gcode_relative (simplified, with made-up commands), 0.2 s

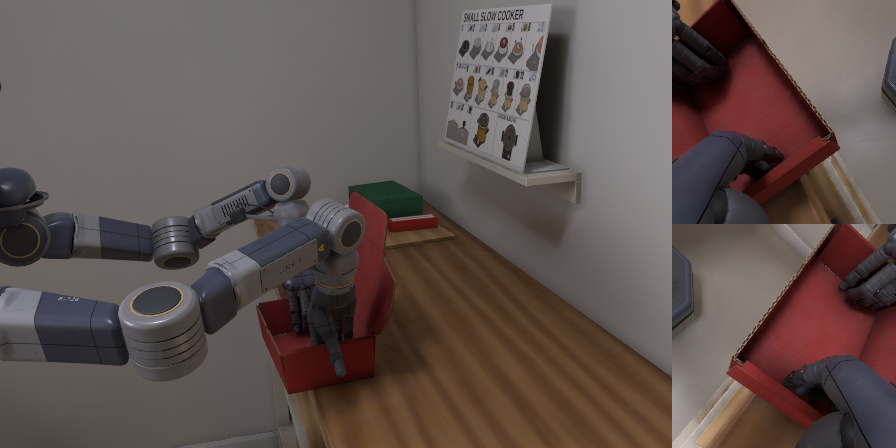R 593 -119 904, 4 -40 -92, -8 91 -40, 96, tips 15 -12 123, 21 106 124, 4 106 125, -13 107 122, -27 101 104. L 568 150 905, -4 40 -91, -8 91 41, 96, tips 15 12 123, 21 -106 124, 4 -106 125, -12 -107 121, -28 -104 102. Base. Camera 445 -1094 1421, 17 95 -28, 98 -19 -6

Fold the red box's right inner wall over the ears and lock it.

T1 G91 G1 X-0.5 Y0.1 Z6.1 A0.3 B0.2 C0.0 S95.8
T2 G91 G1 X0.0 Y-0.3 Z6.1 A-0.3 B-0.1 C0.0 S96.0
